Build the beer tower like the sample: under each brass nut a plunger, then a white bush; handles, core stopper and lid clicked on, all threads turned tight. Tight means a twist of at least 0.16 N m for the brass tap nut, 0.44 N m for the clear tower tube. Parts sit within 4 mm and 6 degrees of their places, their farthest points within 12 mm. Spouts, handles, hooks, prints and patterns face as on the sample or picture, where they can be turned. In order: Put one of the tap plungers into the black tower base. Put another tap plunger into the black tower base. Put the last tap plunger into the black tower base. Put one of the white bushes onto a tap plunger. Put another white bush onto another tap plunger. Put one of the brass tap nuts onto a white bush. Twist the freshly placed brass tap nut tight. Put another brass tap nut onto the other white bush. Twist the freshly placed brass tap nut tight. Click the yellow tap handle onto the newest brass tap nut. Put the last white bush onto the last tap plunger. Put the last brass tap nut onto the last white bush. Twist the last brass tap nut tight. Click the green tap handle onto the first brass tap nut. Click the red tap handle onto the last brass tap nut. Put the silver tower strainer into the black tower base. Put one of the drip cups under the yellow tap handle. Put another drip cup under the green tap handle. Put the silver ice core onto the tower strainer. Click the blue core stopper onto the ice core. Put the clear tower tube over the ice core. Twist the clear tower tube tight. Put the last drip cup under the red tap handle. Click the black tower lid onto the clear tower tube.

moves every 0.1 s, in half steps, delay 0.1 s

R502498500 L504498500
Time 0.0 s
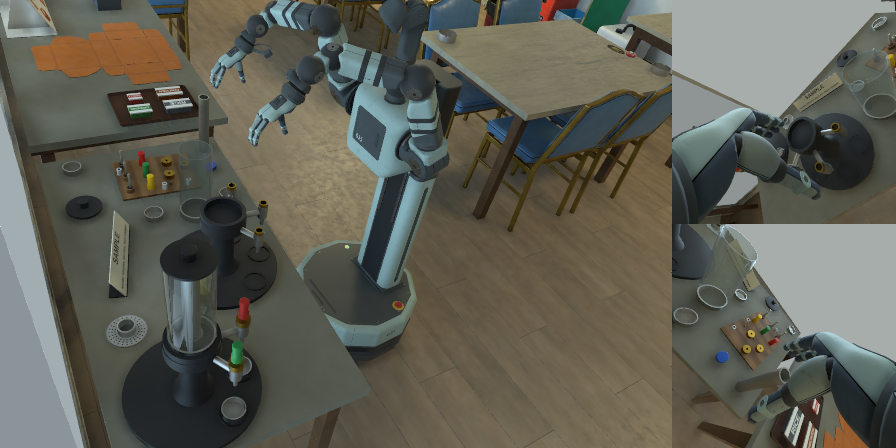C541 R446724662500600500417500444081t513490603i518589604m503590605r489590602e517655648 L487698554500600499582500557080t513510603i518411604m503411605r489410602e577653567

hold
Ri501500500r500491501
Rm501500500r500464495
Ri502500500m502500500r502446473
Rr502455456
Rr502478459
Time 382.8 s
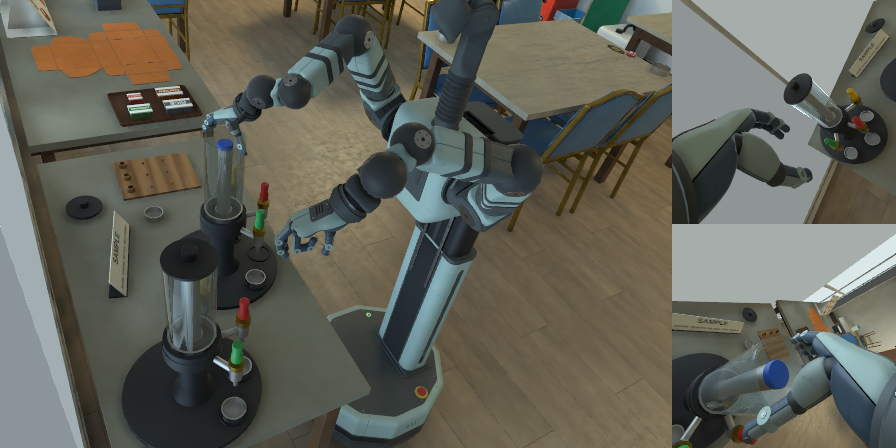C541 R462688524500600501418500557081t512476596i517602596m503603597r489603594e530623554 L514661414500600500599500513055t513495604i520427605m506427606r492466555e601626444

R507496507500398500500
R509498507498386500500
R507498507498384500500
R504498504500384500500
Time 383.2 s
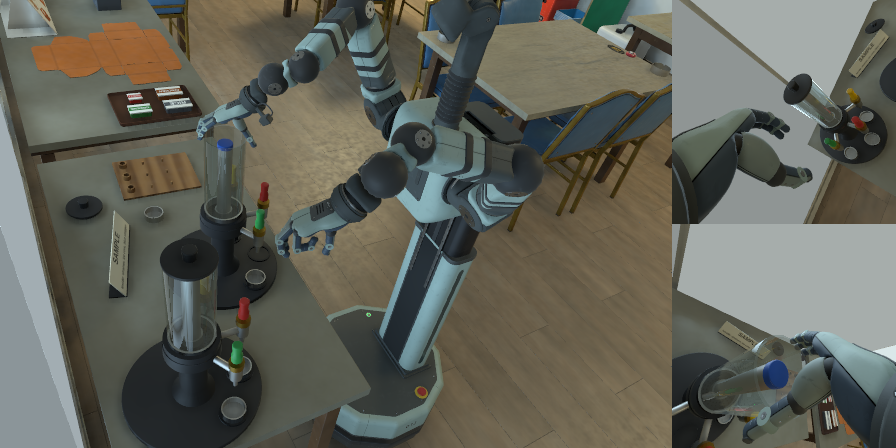C541 R464688525500600501402500483081t512476596i518602596m503603597r489603594e529617581 L514661415500600500599500513055t513495604i520427605m506427606r492466555e601626444

R502498504500384500500
R502498504500384500500
R501498506500384500500
R501498508500384500500
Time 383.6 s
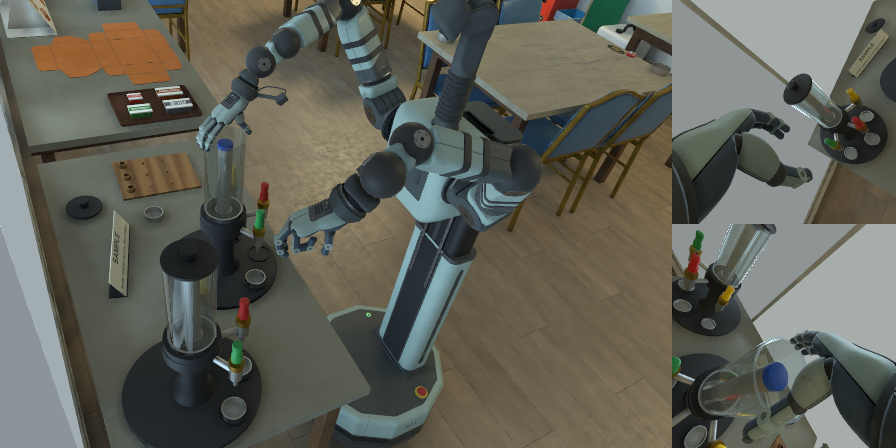C541 R464688525500600501446501416081t512476596i518602596m503603597r489603594e522623599 L514661415500600500599500513055t513495604i520427605m506427606r492466555e601626444

R501498508500384500500
R501498506500384500500
R500500504500384500500
R500500502500384500500
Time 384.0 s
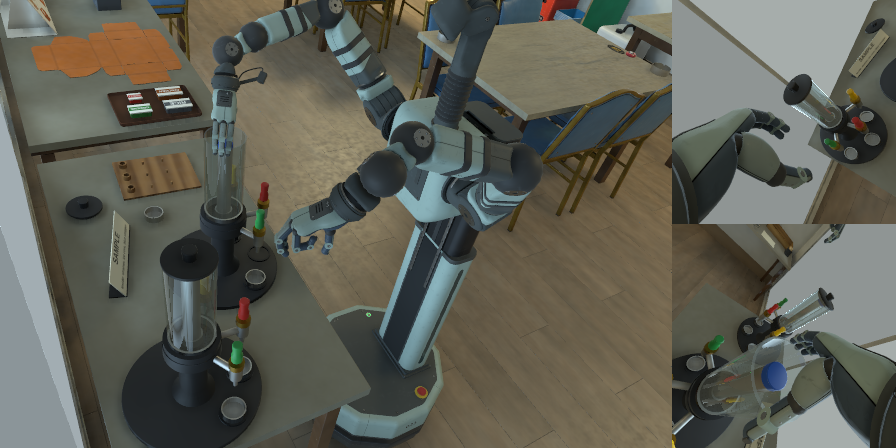C541 R464688527499600500527500404081t512476596i518602596m503603597r489603594e512631595 L514661415500600500599500513055t513495604i520427605m506427606r492466555e601626444

R500500504500408500500t500502501i500498502m500496503r500495503
R500498504500454500500t500506503i500494504m500492505r500492505
R500496504500488500500t500509505i500491506m500490506r500489506
Rt500510506i500489507m500489506r500489506
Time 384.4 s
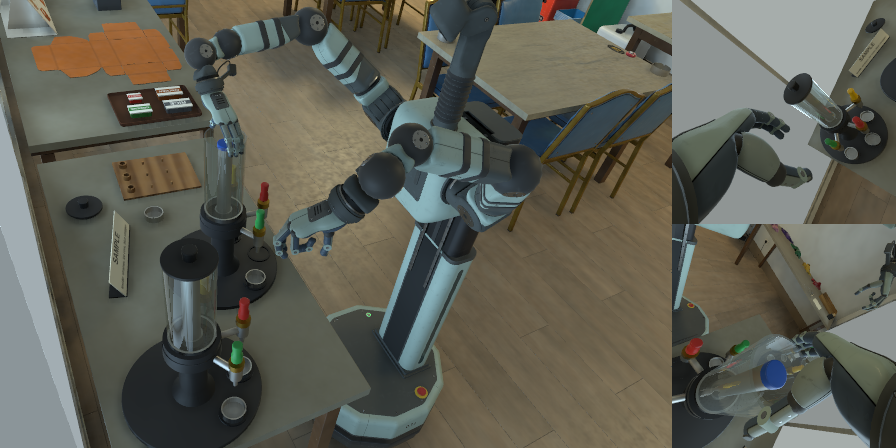C541 R462688527499600500564500423081t512481598i517598599m503597602r489596599e506636587 L514661414500600500599500513055t513495604i520427605m506427606r492466555e601626444

Ri500496503m500497502r500495503
Rt501508503i500494502m500497500r500497502
R502504504502526498500t503524505i500482505m500491501r500496501
R504502502500570498500t505543504i500471505m500484501r500492502
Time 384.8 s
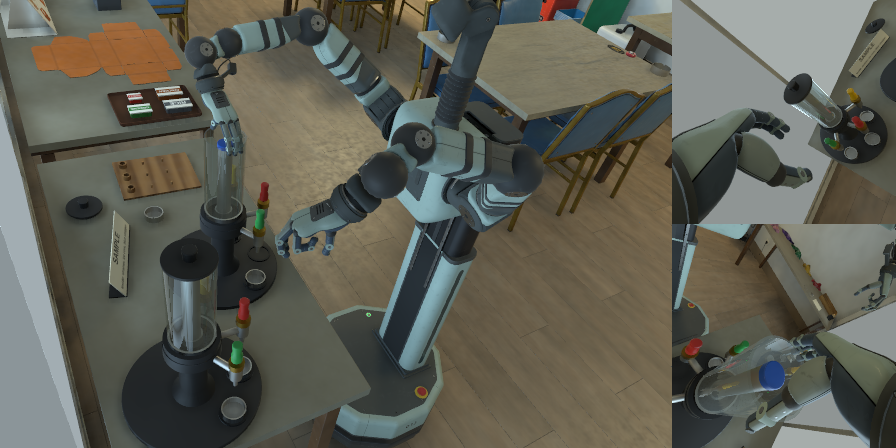C541 R463688526500600500559500420081t512485601i518595601m503594603r489591602e506636588 L514661414500600500599500513055t513495604i520427605m506427606r492466555e601626444

R506500502500604500500t505549501i499468504m500482501r500491502
R508500501500616500500t504550500i499468504m501482501e549464562
R506500501500620500500t502554497i499464505m501477502r501490502e546468548
R506500499500618500500i499465505
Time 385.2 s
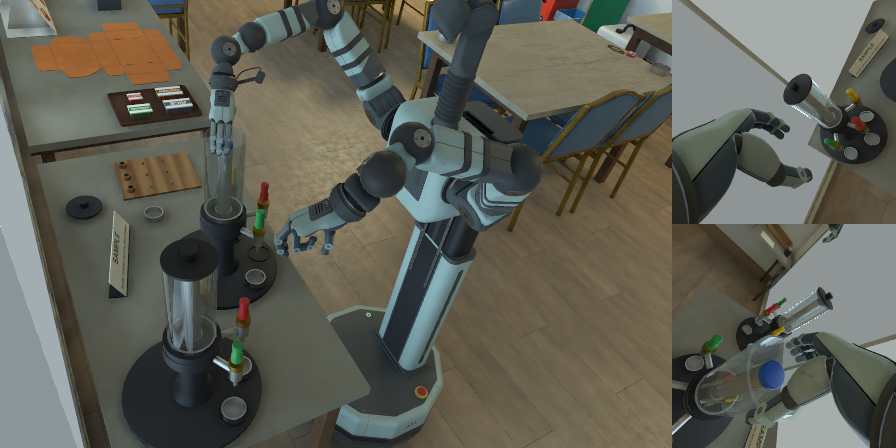C541 R463688526500600500486500401081t514487602i518593601m503593603r489589602e516628600 L514661415500600500599500513055t513495604i520427605m506427606r492466555e601626444

R506500497500618500500t501554497
R504502494502616500500
R502502494502618500500
R502504494502618500500
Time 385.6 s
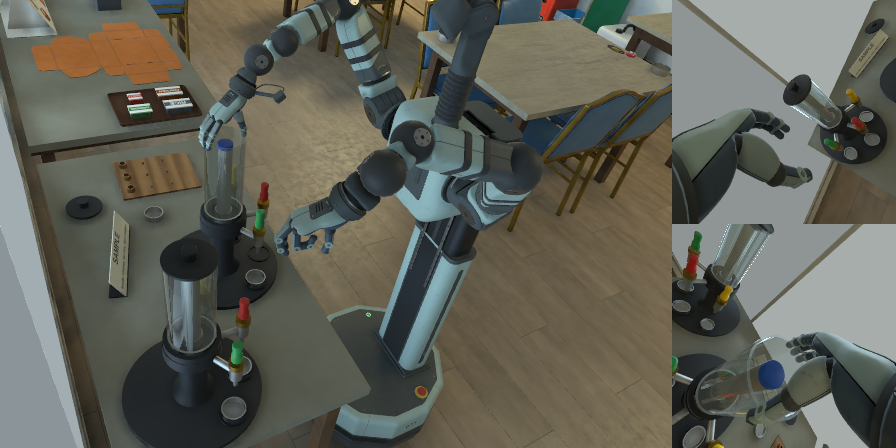C541 R463688526500600500417500444081t514488602i517594601m502593604r489590602e525620593 L514661415500600500599500513055t513495604i520427605m506427606r492466555e601626444

R501504494502618500500
R497504494500618502500
R494506496500618502500t500554496i499462505m502476502r502490502e508522358
R494506498502616502500t499547499i499467505m502480502r502492502
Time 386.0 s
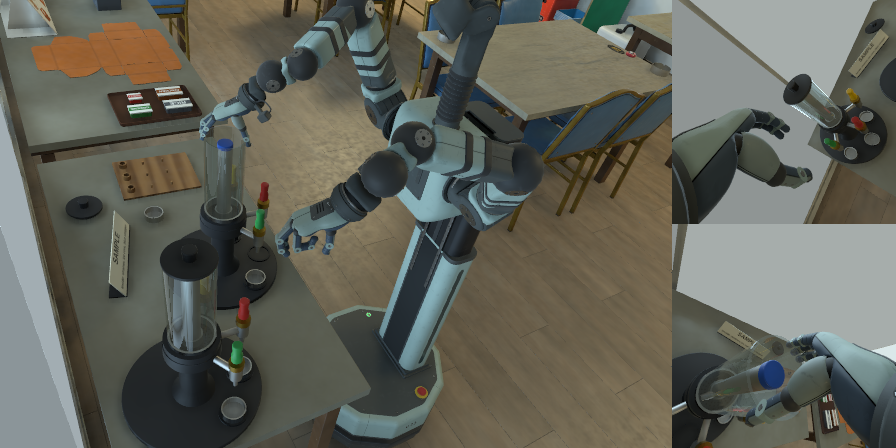C541 R463687526501600500403501524081t513487602i517594601m502593604r489590602e530618567 L515661415500600500599500513055t513495604i520427605m506427606r492466555e600626444

R494506496502592502500t499524504i500484505m501490502r501496501
R496506496500548502500t501500500i500500501m500499500r500499500
R498506500500514502500t503499500i500499500m500500499r500499500
Rt505499500i500498500r500499500
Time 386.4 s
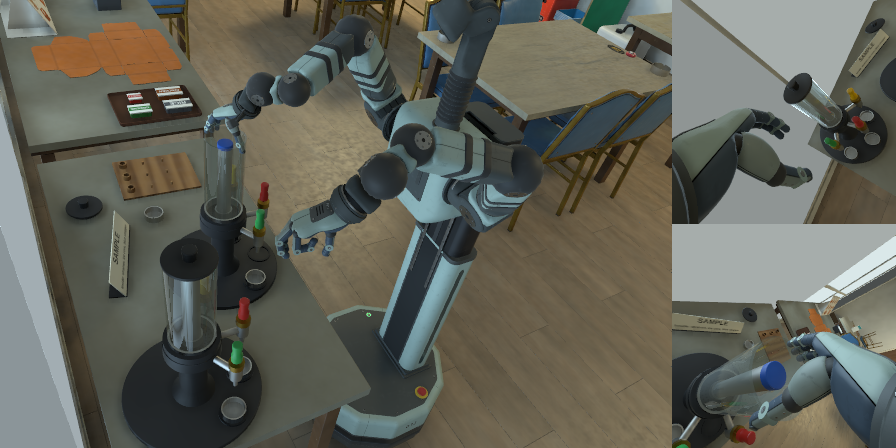C541 R462687525500600500421500562081t509484601i517599600m502595603r488592601e530624553 L514661415500600500599500513055t513495604i520427605m506427606r492466555e600626444

Ri500497500m500500499r501500500
Rt504502501i500499500m500501499r500501500
Rt504499500i501505496m500505497r500505498
Rt503495497i501507493m501508495r501508495
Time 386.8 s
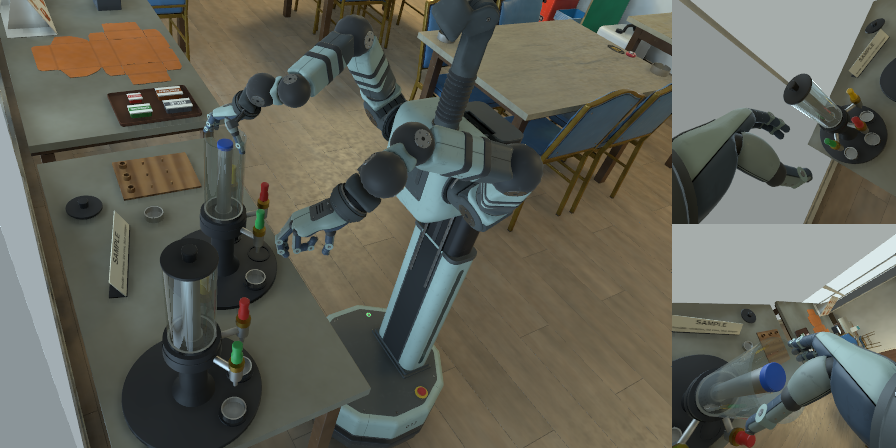C541 R462687525499600500421499562081t512482600i516599600m502596602r488593601e530624552 L514661415500600500599500513055t513495604i520427605m506427606r492466555e600626444

Rt502492494i502512487m501510493r501509494
Rt500493495i502510488m501507495r501508494
R502498504t496498497i501504496m501503498
R501498506500476500500t499500499i500498503m501499500
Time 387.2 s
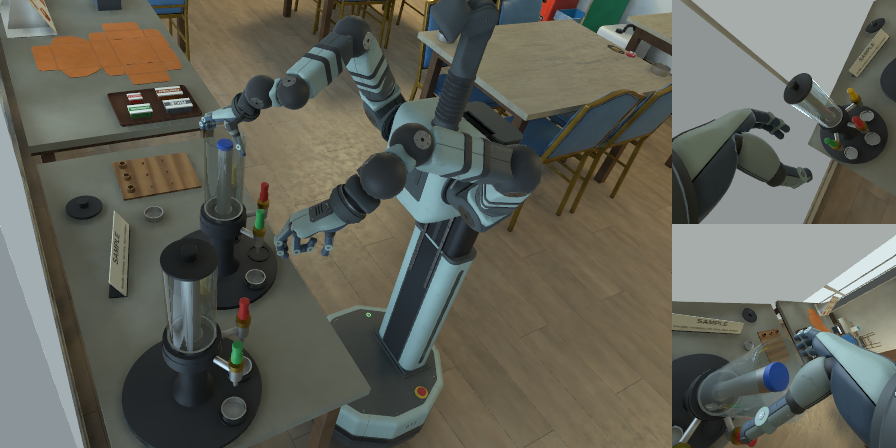C541 R462688524500600500421500561081t513475595i518610588m503605595r489602594e530624552 L514661414500600500599500513055t513495604i520427605m506427606r492466555e601626444

R504498504500430500500t499501500i500495505m500498501
R506496504500396500500i500495505m500498502
R507496507498386500500i500496503
R507498507498386500500i500497503m500499501
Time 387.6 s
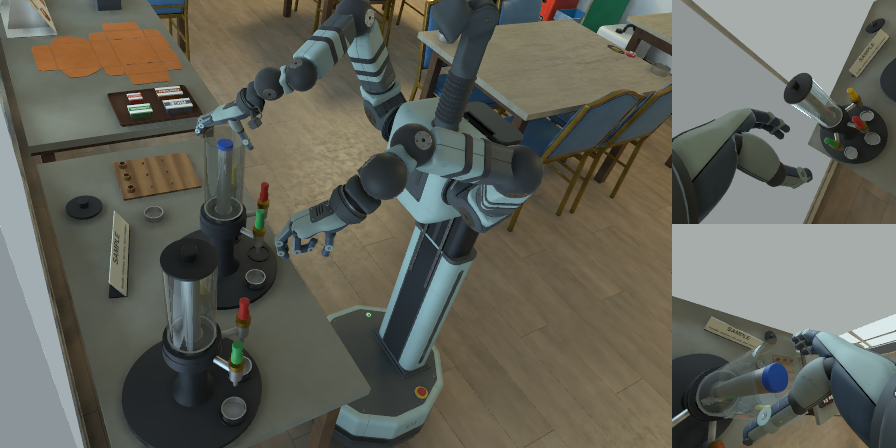C541 R463688525500600501400500503081t512476595i518604594m503603597r489603594e530617574 L514661415500600500599500513055t513495604i520427605m506427606r492466555e601626444

R506498504498384500500
R502498504500384500500
R502498504500384500500
R501498506500386500500
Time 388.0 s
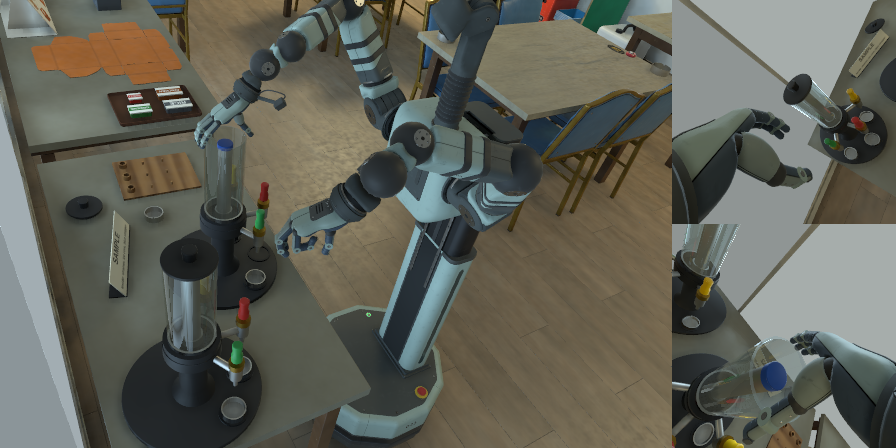C541 R463688525500600500431500428081t512476595i518603596m503603597r489603594e524622597 L514661415500600500599500513055t513495604i520427605m506427606r492466555e601626444

R503498508500386500500
R501498506500384500500
R502498504500384500500
R500500504500384500500
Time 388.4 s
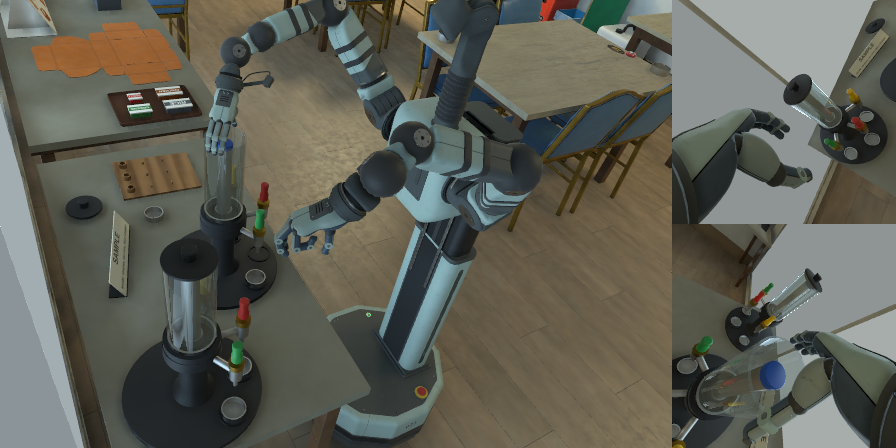C541 R463688526500600500507500400081t512476595i518603596m503603597r489603594e514629597 L514661415500600500599500513055t513495604i520427605m506427606r492466555e601626444

R500500504500384500500
R502500504500408500500
R504500504500454500500
R506498504500488500500
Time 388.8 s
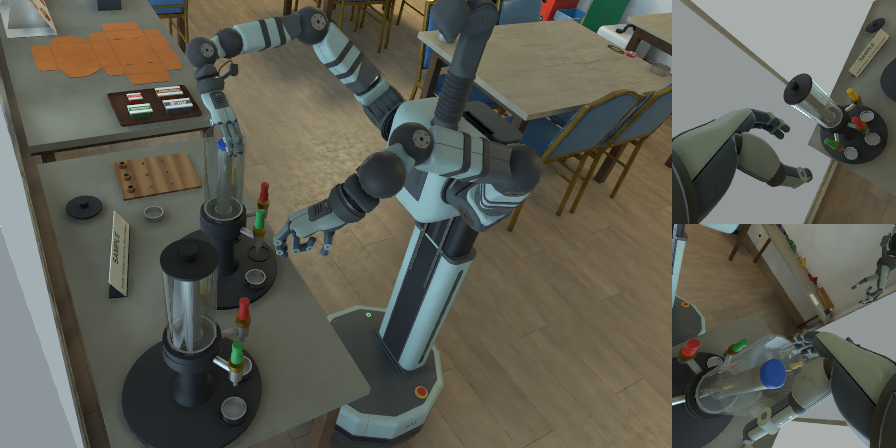C541 R462688526500600500564500423081t512476595i518603596m503603597r489603594e506637587 L514662414500600500599500513055t513495604i520427605m506427606r492466555e601626444

hold
Rt500502502i500496503m500496503r500497502
Rt500506504i500492505m500493505r500494505
R500502500t500509505i500489506m500490506r500490506
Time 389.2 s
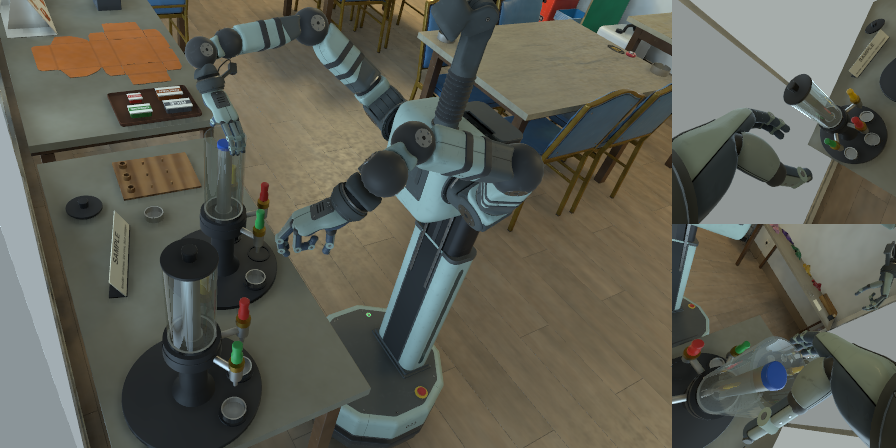C541 R463688527500600500564500423081t512478597i518600598m503600600r489601596e506637587 L514661415500600500599500513055t513495604i520427605m506427606r492466555e601626444

Rt500510505i500489506m500489505r500489507
Rt500508504i499500500m500494503r500494503
Rt500503502i499499500m500499500r500495502
Rt501513503i499488503m500494500
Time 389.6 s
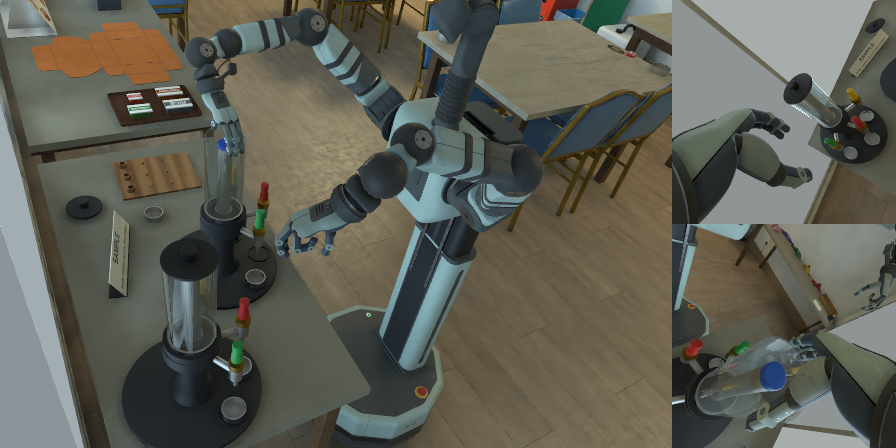C541 R463688527500600500564500423081t511484601i518597600m503595603r489592601e505637587 L514661415500600500599500513055t513495604i520427605m506427606r492466555e601626444

Rt504535505i499474506m500486501r500494502
Rt506552500i499465505m500479501r500492502
Rr500491502
Rt502553498i498464505m501477503r501489502
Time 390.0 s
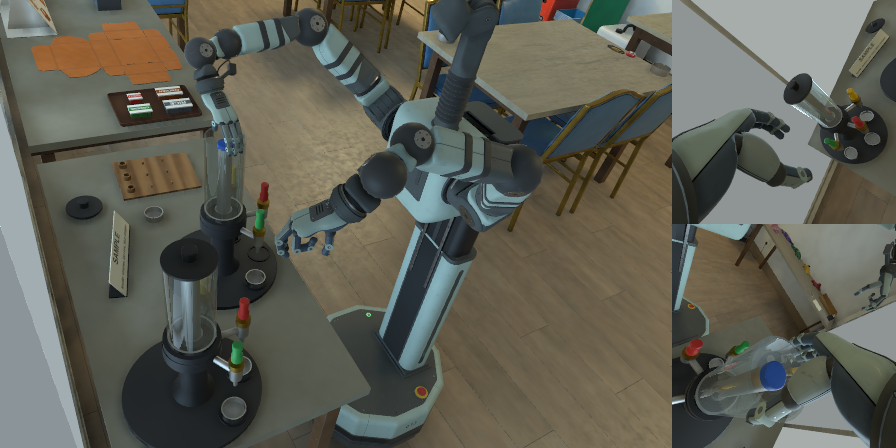C541 R463688527500600500564500423081t515488602i519593601m502593603r489590602e505637587 L514661414500600500599500513055t513495604i520427605m506427606r492466555e601626444

Rt500552497m501477503
R502502504
Rr502489502
R502502502502526500500
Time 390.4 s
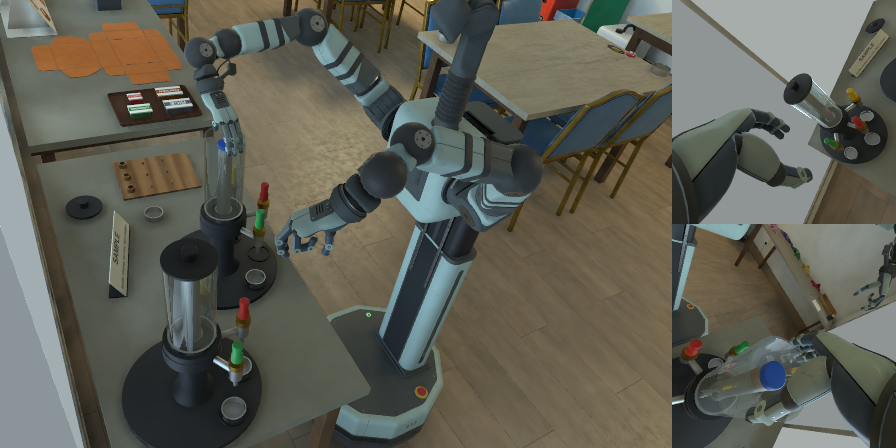C541 R463688527500600499564499423081t515489602i518594601m502593604r488589602e505637587 L514661415500600500599500513055t513495604i520427605m506427606r492466555e601626444

R504502500502570500500t499552496i499463504m502476501
R506502501502602502500
R506504499500616502500t497552496
R504504498500618500500t496549498i498465505m502478502r502490502e548466544
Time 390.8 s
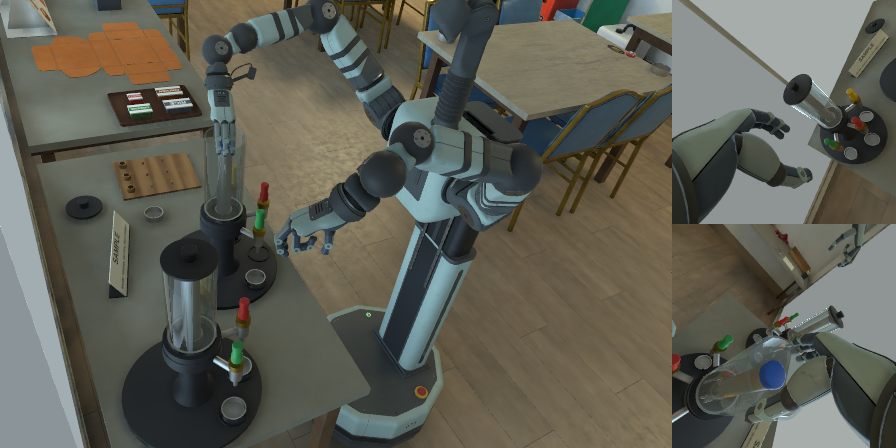C541 R463688526499600500507500400081t514488602i519594602m503593604r489590602e515629597 L514661415500600500599500513055t513495604i520427605m506427606r492466555e601626444

R504504496500618500500t495541500i498471505m502481502r502491502
R502504496500618500500t496532502i498476505m501484502r502492502
R500506496500616502500t496522503i498481505m501487502r502494502
R498506496500618502500t497513502i497486505m501489502r501497501
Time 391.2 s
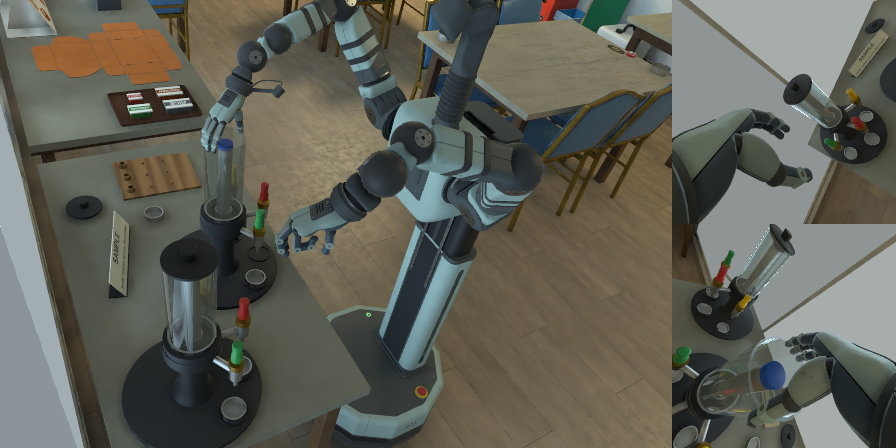C541 R463688526500600501431501428081t511487602i520594601m504594604r490591602e524621596 L514661415500600500599500513055t513495604i520427605m506427606r492466555e600626444

R498506496500618502500t497508501i497488504m501491502r501496501
R496506498500616502500t498505501i497489504
R496506498500618500500t499508501i498486504m500490502
R496506500500618500500t501526504i498478506m500485502r501494502
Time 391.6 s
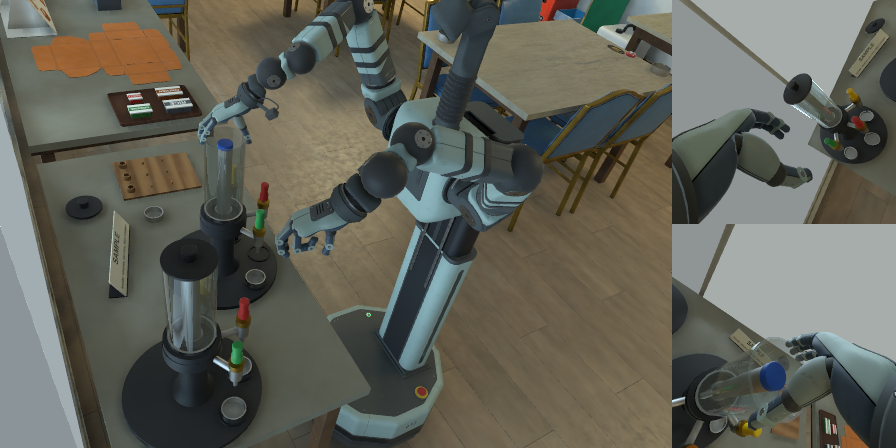C541 R462688525500600501400500503081t510485601i519594602m504593604r490590602e531617574 L514661415500600500599500513055t513495604i520427605m506427606r492466555e600626444

R496506502500618500500t503546502i498468505m500480502r501491502
R498506502500592500500t501523504i499485504m501490501r501495501
R500506500498548498500t500499500i500501500m500501500r500501500
R502506500498514498500t500498499i500502499
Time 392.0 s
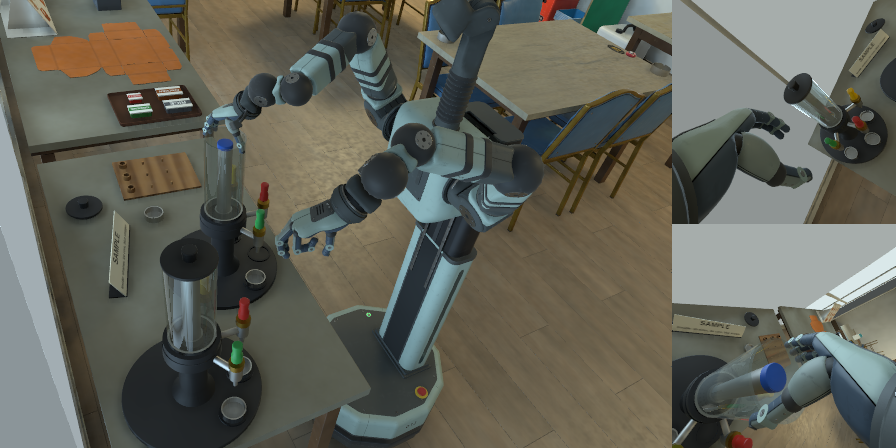C541 R462688525499600500421499561081t508486601i519594602m503594604r489591602e531623552 L514661414500600500599500513055t513495604i520427605m506427606r492466555e600626444

Rt501497499m501501500r501501500
Ri500500499m501500499r501500499
Rt501499499m500501499r500501499
Rt500496497i499504497m500505496r500505497
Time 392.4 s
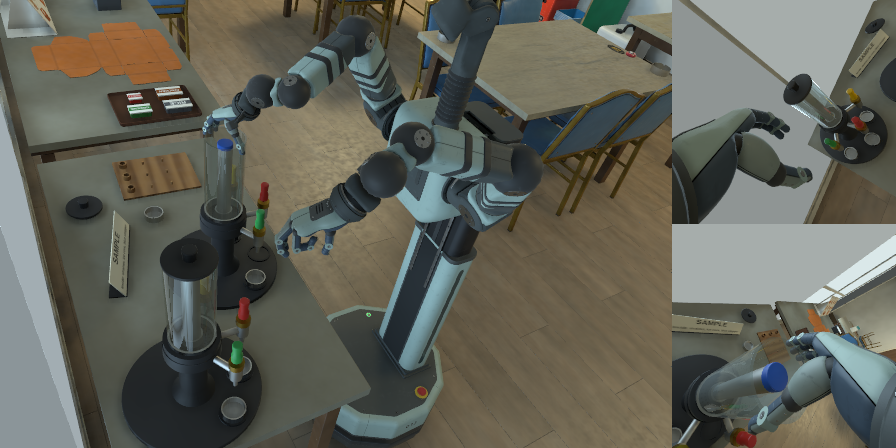C541 R462688525499600500421499562081t509483600i520596600m504595603r490592601e531624552 L514661415500600500599500513055t513495604i520427605m506427606r492466555e601626444

Rt502492494i499508494m500509492r500512492
Rt501493496i498508494m500508494
Rt503497498i499504498m500504497r500507495
Rt504500500i499500500r500502499
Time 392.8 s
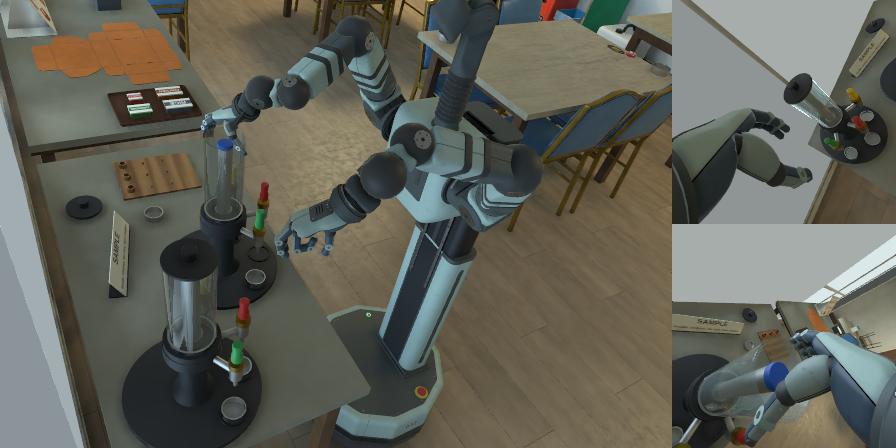C541 R462688524500600500421499561081t510475596i518604595m504604597r489603594e531624552 L514661414500600500599500513055t513495604i520427605m506427606r492466555e601626444

Rt502501500
Rt499501499
R502498504500496500500t500500499
R502498504500464500500
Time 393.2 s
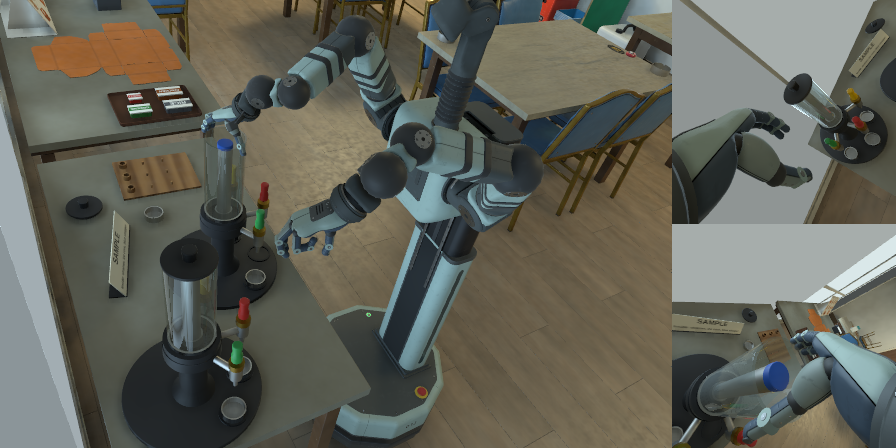C541 R462688525500600500421499561081t512477596i518602596m504603597r489603594e531623552 L514661414500600500599500513055t513495604i520427605m506427606r492466555e601626444

R504498504500422500500t501500500e492466594
R507498507500396500500
R507496507498390500500
R506498504498390500500
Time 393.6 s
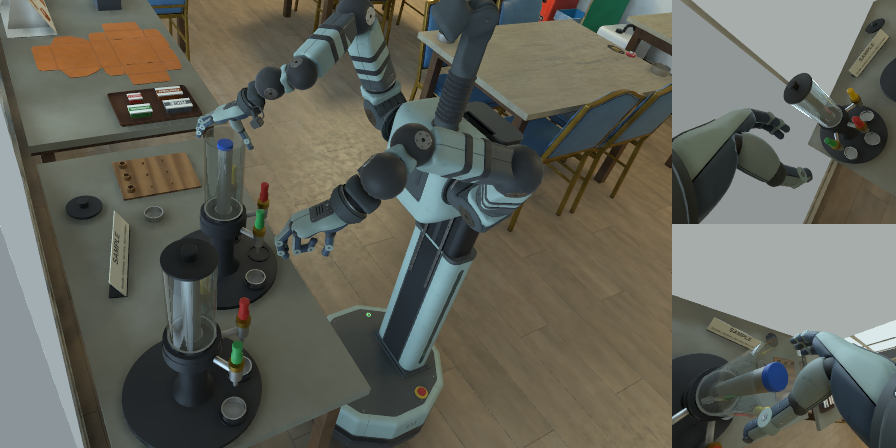C541 R463688525500600501400500499081t512477596i518602596m504603597r489603594e530617575 L514661415500600500599500513055t513495604i520427605m506427606r492466555e601626444

R504498504500390500500
R502498504500390500500
R502498504500392500500
R503498506500390500500
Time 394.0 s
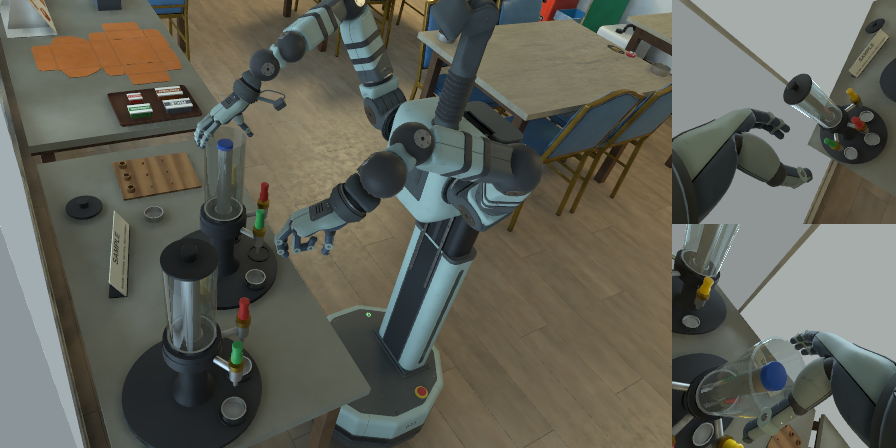C541 R463688525500600500430500428081t512477596i518602596m504603597r489603594e524621596 L514661415500600500599500513055t513495604i520427605m506427606r492466555e601626444

R503498506500390500500
R501498506500390500500
R499500506500390500500
R500500504500390500500
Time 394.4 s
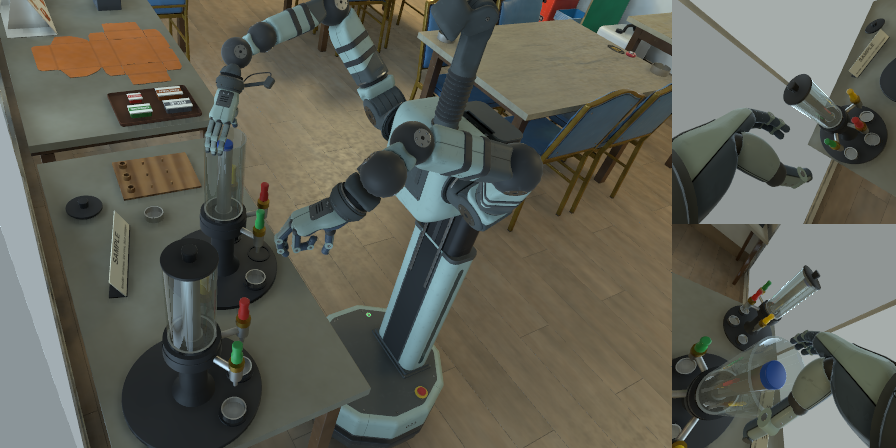C541 R463688526500600500502500400081t512477596i518602596m504603597r489603594e515629598 L514661415500600500599500513055t513495604i520427605m506427606r492466555e601626444

R500500504500390500500
R502500504500390500500
R502500504500392500500t500501501m500499501r500498501
R502500502502426500500t500504503i500496503m500495503r500495503
